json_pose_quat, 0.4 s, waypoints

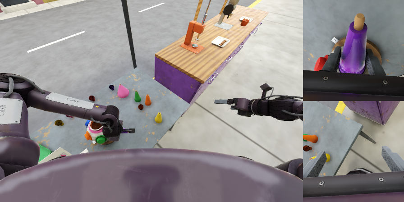R 398 -403 1088, 54 26 -80, -10 -92 -37, 110. L 315 208 909, 27 17 -95, -96 14 -24, 47. Base. Head 0 57. Camera 123 -4 1560, 54 0 -84, 0 -100 0
{"right": {"position": [0.398, -0.403, 1.088], "rotation": [0.169, -0.943, 0.102, -0.269], "gripper": 0.110}, "left": {"position": [0.315, 0.208, 0.909], "rotation": [0.157, -0.655, 0.739, -0.025], "gripper": 0.047}, "base": [0.000, 0.000, 0.000], "head": [-0.002, 1.001]}

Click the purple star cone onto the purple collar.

{"right": {"position": [0.398, -0.401, 1.088], "rotation": [0.162, -0.945, 0.102, -0.264]}, "left": {"position": [0.317, 0.218, 0.907], "rotation": [0.160, -0.655, 0.738, -0.024], "gripper": 0.043}, "base": [0.000, -0.001, 0.000]}
